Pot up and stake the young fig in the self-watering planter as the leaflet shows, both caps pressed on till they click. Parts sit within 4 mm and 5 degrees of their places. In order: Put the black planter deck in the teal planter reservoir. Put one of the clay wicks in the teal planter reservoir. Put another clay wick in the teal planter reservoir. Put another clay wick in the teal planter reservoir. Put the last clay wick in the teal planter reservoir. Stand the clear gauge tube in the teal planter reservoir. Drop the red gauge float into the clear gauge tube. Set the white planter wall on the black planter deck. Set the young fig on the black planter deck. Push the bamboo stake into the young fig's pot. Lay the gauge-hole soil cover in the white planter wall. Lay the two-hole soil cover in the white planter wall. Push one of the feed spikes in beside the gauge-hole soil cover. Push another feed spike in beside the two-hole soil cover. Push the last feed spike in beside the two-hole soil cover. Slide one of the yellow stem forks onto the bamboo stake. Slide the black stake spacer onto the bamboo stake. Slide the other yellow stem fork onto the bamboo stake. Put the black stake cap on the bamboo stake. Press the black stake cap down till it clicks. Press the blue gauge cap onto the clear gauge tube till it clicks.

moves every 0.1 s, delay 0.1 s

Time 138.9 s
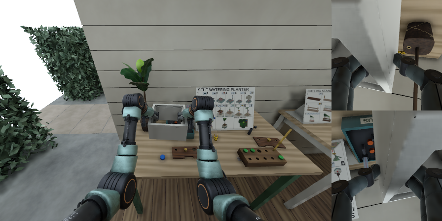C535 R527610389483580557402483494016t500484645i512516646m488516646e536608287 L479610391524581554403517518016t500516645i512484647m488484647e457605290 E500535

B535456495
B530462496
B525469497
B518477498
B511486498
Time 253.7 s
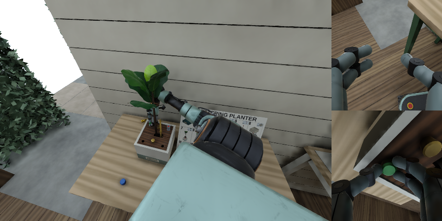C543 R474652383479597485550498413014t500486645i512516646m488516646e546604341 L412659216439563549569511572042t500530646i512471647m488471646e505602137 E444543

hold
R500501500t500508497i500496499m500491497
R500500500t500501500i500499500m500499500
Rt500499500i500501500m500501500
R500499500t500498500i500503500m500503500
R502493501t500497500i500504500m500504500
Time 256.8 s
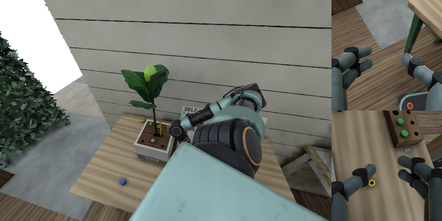C543 R543657312550573453455476414032t500475645i512524646m488525647e578569343 L412659216439563549569511572042t500530646i512471647m488471646e505602137 E444543

R498515467504519498500
R494515469504520499500
R492513473505519499500
R490513476505519500500
R487513479505519501500
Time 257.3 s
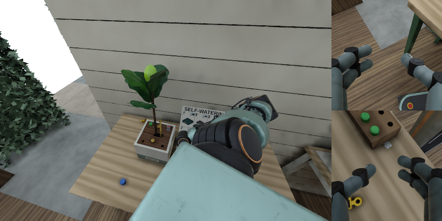C543 R540664296534576445427484433032t500475645i512524646m488525647e586576333 L412659216439563549569511572042t500530646i512471647m488471646e505602137 E444543

R486512482505519501500
R484512484505519501500
R484512486504519501500
R483511488504519501500
R482510491504519501500
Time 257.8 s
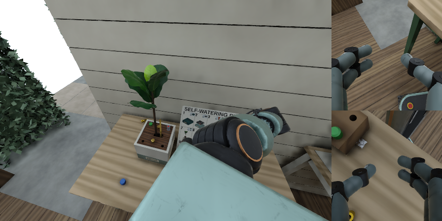C543 R533670287513581443409487461032t500475645i512524646m488525647e592581323 L412659216439563549569511572042t500530646i512471647m488471646e505602137 E444543

R481509493504519501500
R480510495504520502500
R480509496504520502500
R480509498504519502500
R479508500504519502500
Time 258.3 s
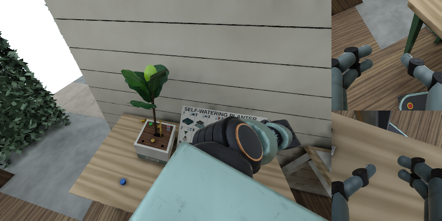C543 R522674284492585448401487494032t500475645i512524646m488525647e596586312 L412659216439563549569511572042t500530646i512471647m488471646e505602137 E444543

R479507502503520502500
R479507503503520503500
R480507505503520503500
R480506506503519503500
R480505507502519503500
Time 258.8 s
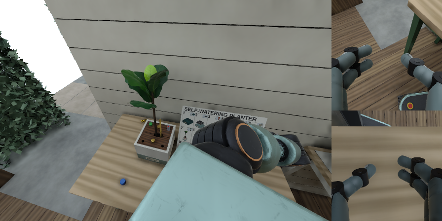C543 R511678286471587459406482528032t500475645i512524646m488525647e597590300 L412659216439563549569511572042t500530646i512471647m488471646e505602137 E444543

R480505509502520503500
R481504510502520503500
R481503511502520503500
R482503511502519504500
R482503512501519504500
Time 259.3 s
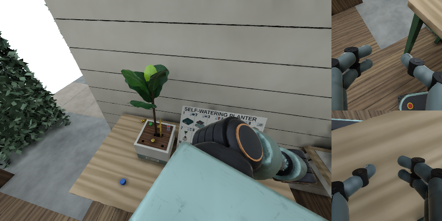C543 R501679292455586475422476558032t500475645i512524646m488525647e596595289 L412659216439563549569511572042t500530646i512471647m488471646e505602137 E444543

R482502513501519504500
R483501514501519505500
R484501514500520505500
R486501514500519505500
R486500514500519505500
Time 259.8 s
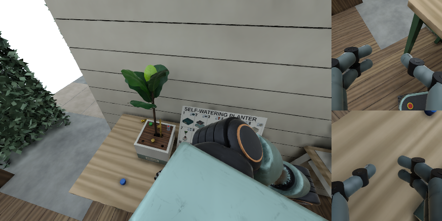C543 R492680299443582494449470580032t500475645i512524646m488525647e594600279 L412659216439563549569511572042t500530646i512471647m488471646e505602137 E444543

R486499515499519506500
R487499515499519506500
R488499515499519506500
R489498514498518506500
R490498514498518507500
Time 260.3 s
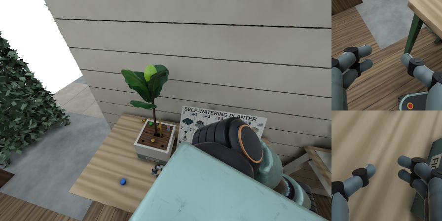C543 R485678307436575513482468593032t500475645i512524646m488525647e589604269 L412659216439563549569511572042t500530646i512471647m488471646e505602137 E444543

R491498514497518507500
R493498513496518508500
R494497512496517508500
R496497510496517508500
R498497508495516508500
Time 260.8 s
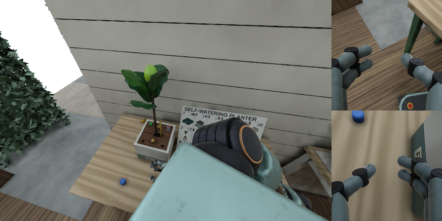C543 R481676314433568530516475595032t500475645i512524646m488525647e585607263 L412659216439563549569511572042t500530646i512471647m488471646e505602137 E444543

R500498506494514508500
R502498503494511507500
R502497501495509505500
R502497499496507504500
hold
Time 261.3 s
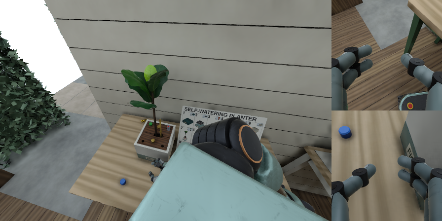C543 R481674317432563538539487591032t500475645i512524646m488525647e584606259 L412659216439563549569511572042t500530646i512471647m488471646e505602137 E444543

R500500500499501501500
hold
hold
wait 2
R500502500
hold
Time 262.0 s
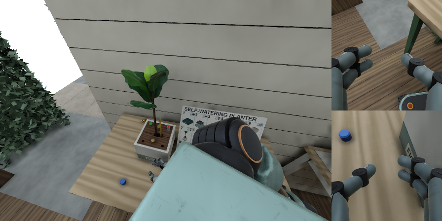C543 R481674317432563538541489591032t500475645i512524646m488525647e584606258 L412659216439563549569511572042t500530646i512471647m488471646e505602137 E444543

hold
hold
B500502498
B501507491
B501514480
B502522469
